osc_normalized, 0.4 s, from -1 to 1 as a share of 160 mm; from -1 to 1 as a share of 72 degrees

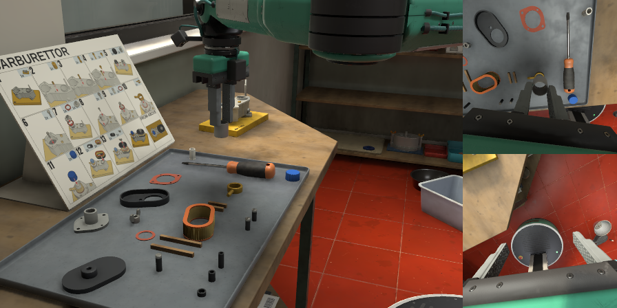R 487 -117 258, 0 0 -100, 0 -100 0, 110. L 489 467 150, 0 1 -100, -1 -100 -1, 26. Base. Camera -62 1171 404, 56 -75 -34, -80 -60 1

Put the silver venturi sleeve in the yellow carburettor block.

[0.000, 0.000, 0.000, 0.000, 0.000, 0.000, -1.00, 0.299, -0.499, 0.077, 0.000, 0.003, -0.105, 1.00, 0.000, 0.000, 0.000]
